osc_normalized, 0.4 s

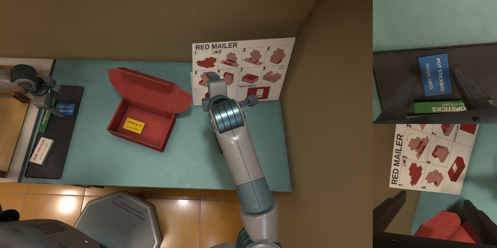R 760 -235 1092, 58 33 -74, -61 -43 -67, 115. L 520 392 836, -1 0 -100, -89 -45 1, 70. Base. Camera 395 -320 1759, 31 15 -94, 44 -90 0

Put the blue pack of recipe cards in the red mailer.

[0.000, 0.000, 0.000, 0.000, 0.000, 0.000, -0.79, 0.001, 0.000, -0.052, 0.000, 0.000, 0.000, -0.10, 0.000, 0.000, 0.000]
